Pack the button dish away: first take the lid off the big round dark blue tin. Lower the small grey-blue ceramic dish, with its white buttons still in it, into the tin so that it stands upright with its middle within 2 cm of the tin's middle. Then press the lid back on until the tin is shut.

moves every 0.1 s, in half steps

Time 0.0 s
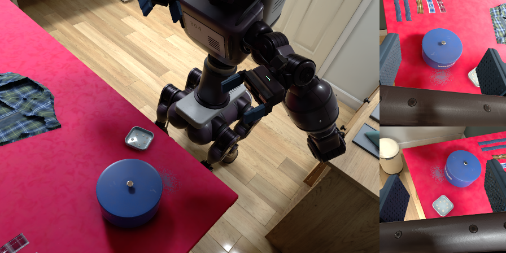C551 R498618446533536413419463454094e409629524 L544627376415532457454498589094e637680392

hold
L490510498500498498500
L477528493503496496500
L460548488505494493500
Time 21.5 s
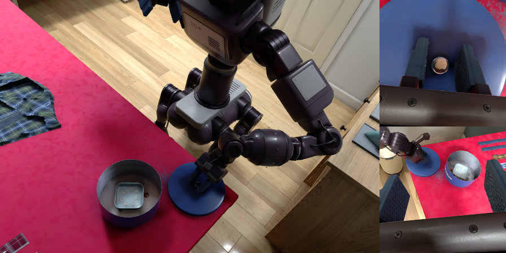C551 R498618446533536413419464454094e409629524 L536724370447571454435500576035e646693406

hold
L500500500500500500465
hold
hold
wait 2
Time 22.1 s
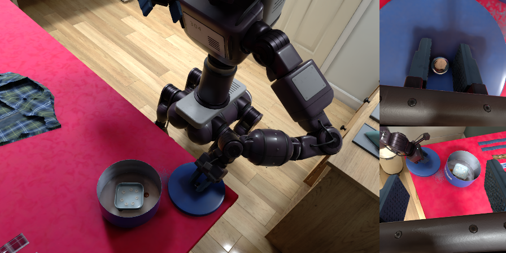C551 R498618446533536413419463454094e409629524 L536724370447571454435500576022e646693406

hold
hold
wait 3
L500482500
L500458498
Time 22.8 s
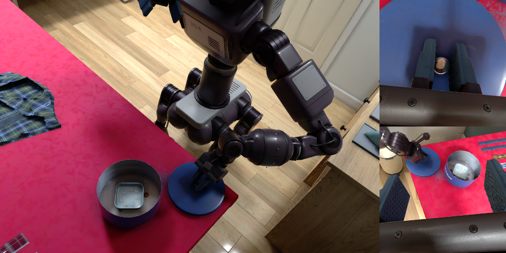C551 R498618446533536413419464454094e409629524 L536723370447571454435500576020e646693406

L500426498500498500500
L498406500500496500500e496450467
L490404498500496500500e487448461
L481414494
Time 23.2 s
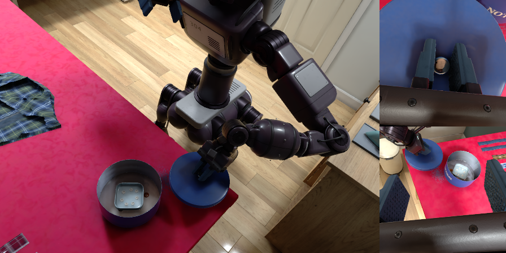C551 R498618446533536413419463454094e409629524 L535705370448571453433500574020e645683399

L461436490500498500500
L440460484500496500500
L418484480500496500500
L405498477
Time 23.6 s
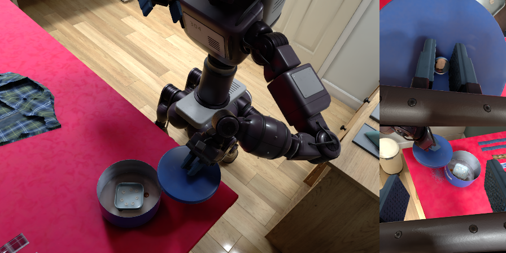C551 R498618446533536413419463454094e409629524 L523695366449572452431500573020e630684390

L400504478500498502500
L398504478500496502500
L399506476500496500500
L399508476
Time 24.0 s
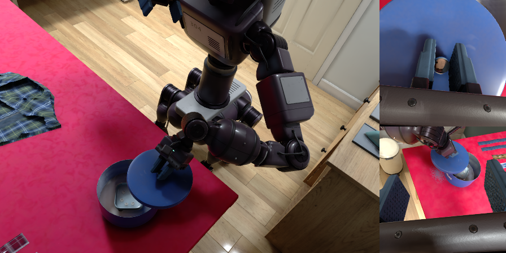C551 R498618446533536413419463454094e409629524 L501696361450572451430500571020e606690385

L400508478498498500500
L408510480498496502500
L440518486
L473524493
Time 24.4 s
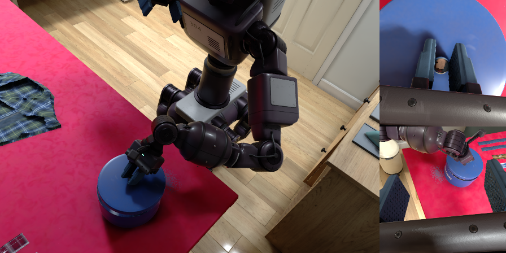C551 R498618446533536413419464454094e409629524 L482699357451571450428500570020e587693384

L493518496
L498506500500500500500
hold
L502500500
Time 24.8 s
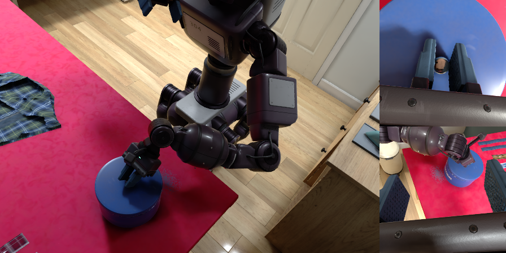C551 R498618446533536413419463454094e409629524 L481701357451571450428500570020e586694385

hold
hold
L500506500
L500514500
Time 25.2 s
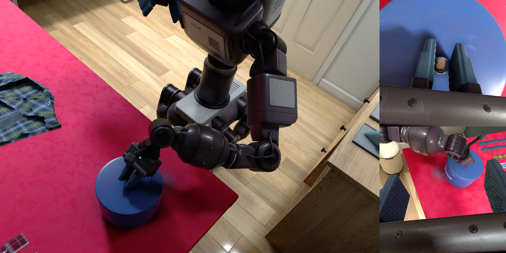C551 R498618446533536413419463454094e409629524 L481702357451571450428500570020e586694385

L500516500
L500516500
L502516500
L502516500
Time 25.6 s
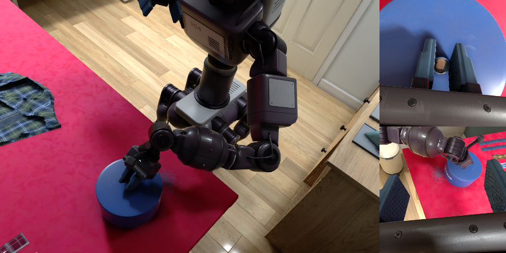C551 R498618446533536413419463454094e409629524 L481705356451571450428500570020e587696386

L500516502
L500514502
L500516500
L500514500
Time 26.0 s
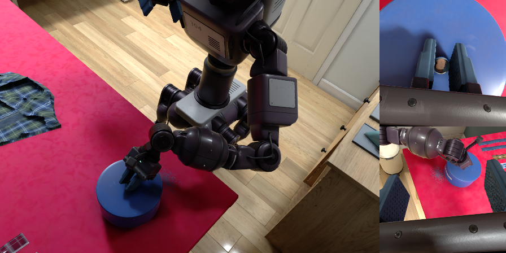C551 R498618447533536413419463454094e409629524 L481707357451571449428500570020e587696386

hold
hold
L500508500
L500504500502500498520
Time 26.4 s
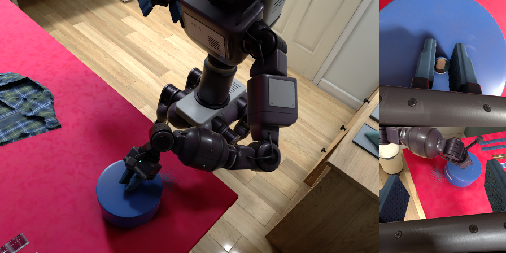C551 R498618446533537413419464454094e409629524 L481707357451571449428500570020e587696386

hold
L500504500500500498500
hold
hold
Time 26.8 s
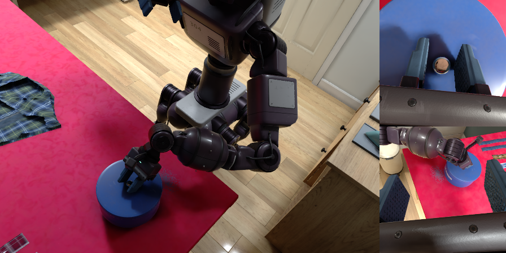C551 R498618446533536413419463454094e409629524 L482707357451571450428500570040e587696386

hold
L500496502
L500478502
L504456503500500500518
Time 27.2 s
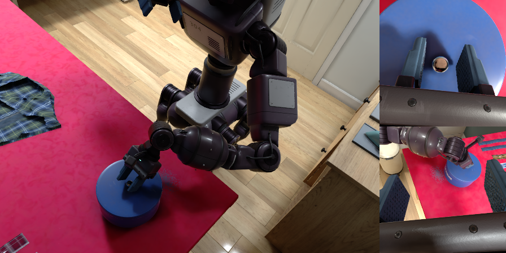C551 R498618446533536413419463454094e409629524 L481704357451571450428500570047e587696385

L514444513
L526442525500500500528
L534444535
L537448540502500500522
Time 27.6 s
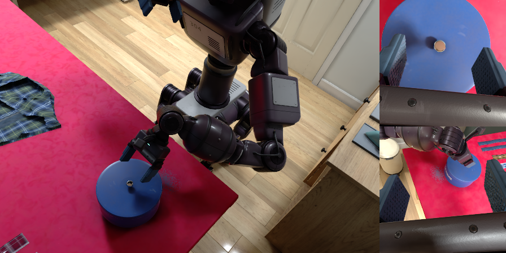C551 R498618446533536413419463454094e409629524 L487691363451571450428500570089e589691383

L532456533
L524470523
L512486513
hold
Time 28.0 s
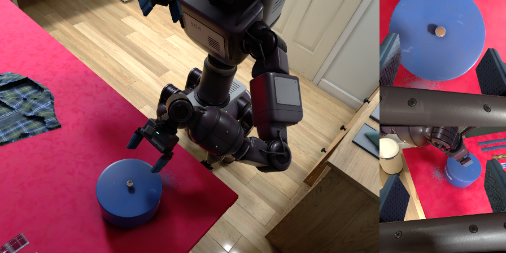C551 R498618446533536413419463454094e409629524 L492685368451571450428500570094e592689382

L500500500
hold
hold
hold
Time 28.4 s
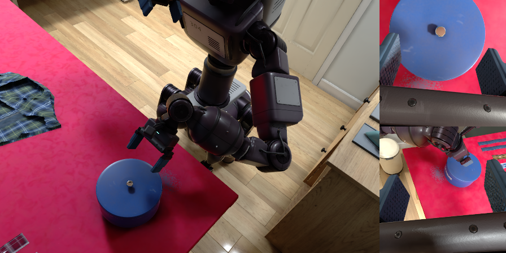C551 R498618446533536413419463454094e409629524 L492685367451572450428500570094e592689382

hold
hold
hold
hold
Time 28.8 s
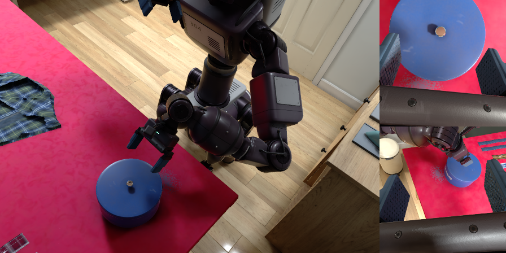C551 R498618446533536413419463454094e409629524 L492685367451572450428500570094e592689382

done
